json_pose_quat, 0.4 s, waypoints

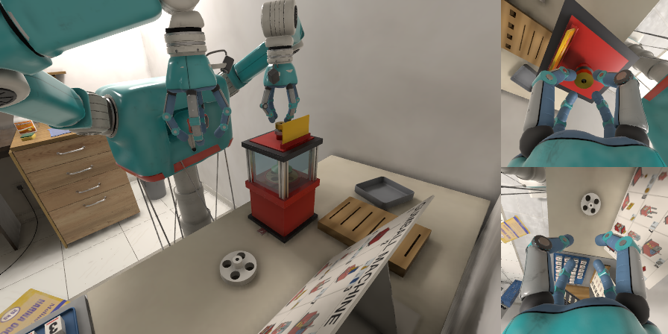R 442 -228 362, -1 0 -100, 70 -71 -1, 46, tips 0 -30 123, 29 0 123, 0 29 123, -29 0 123. L 456 25 332, 0 0 -100, -39 -92 0, 37, tips 0 25 123, 25 0 123, 0 -25 123, -26 0 123. Base. Camera 760 -479 484, -57 69 -45, 79 61 -7
{"right": {"position": [0.442, -0.228, 0.362], "rotation": [0.000, -0.925, -0.381, 0.006], "gripper": 0.046, "thumb": [0.000, -0.030, 0.123], "index": [0.029, 0.000, 0.123], "middle": [0.000, 0.029, 0.123], "ring": [-0.029, 0.000, 0.123]}, "left": {"position": [0.456, 0.025, 0.332], "rotation": [0.001, 0.980, -0.199, 0.001], "gripper": 0.037, "thumb": [0.000, 0.025, 0.123], "index": [0.025, 0.000, 0.123], "middle": [0.000, -0.025, 0.123], "ring": [-0.026, 0.000, 0.123]}, "base": [0.000, 0.000, 0.000]}

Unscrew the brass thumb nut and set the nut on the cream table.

{"right": {"thumb": [0.000, -0.030, 0.124], "index": [0.030, 0.000, 0.124], "middle": [0.000, 0.030, 0.124], "ring": [-0.030, 0.000, 0.124]}, "left": {"position": [0.456, 0.025, 0.331], "rotation": [-0.002, 0.785, -0.620, 0.000]}}
